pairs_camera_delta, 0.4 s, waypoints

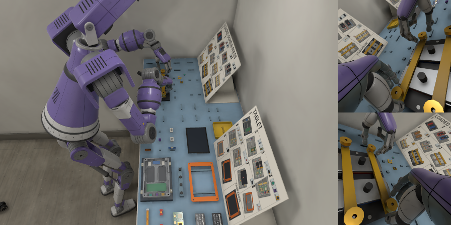R -29 -112 1537, 0 68 73, 68 -54 50, 37, tips 15 21 124, 23 73 125, 6 73 125, -10 40 66. L -37 -254 1667, 0 68 74, -79 -45 42, 38, tips 15 -20 124, 24 -73 126, 7 -73 125, -10 -40 66. Base. Camera 1112, 0 -68 -74

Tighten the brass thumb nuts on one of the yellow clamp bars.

R: position x=+1 y=+1 z=+4 rotation rx=+0.4 ry=-10.6 rz=-11.5 grip=+1 thumb thumb_x=+1 thumb_y=+0 thumb_z=+0 index index_x=+1 index_y=+0 index_z=+0 middle middle_x=+0 middle_y=+0 middle_z=+0 ring ring_x=+0 ring_y=+0 ring_z=+0 | L: position x=+1 y=+3 z=+2 rotation rx=+0.4 ry=-8.8 rz=-9.1 grip=-1 thumb thumb_x=+0 thumb_y=+0 thumb_z=+0 index index_x=+0 index_y=+0 index_z=-1 middle middle_x=+0 middle_y=+0 middle_z=+0 ring ring_x=+0 ring_y=+0 ring_z=+0 | base forward=+0 left=+0 turn_left=+0.0
